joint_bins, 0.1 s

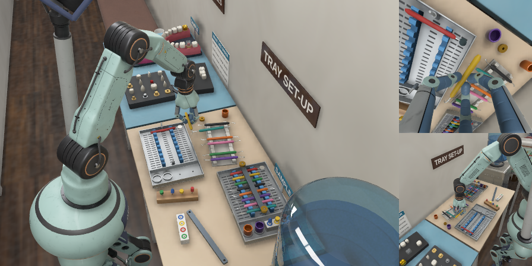R joints -42 24 108 -12 39 46, 350 316 99, 6 0 -100, 99 9 6, 11, tips 0 -16 146, 10 6 145, -11 6 146. Torso joints 272. Base. Camera 212 -934 1168, 10 73 -67, 99 -16 -2

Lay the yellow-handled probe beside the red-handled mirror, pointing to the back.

126 127 131 127 125 114 1 128 128 128 128 128 128 128 128 128 128 128 128 128
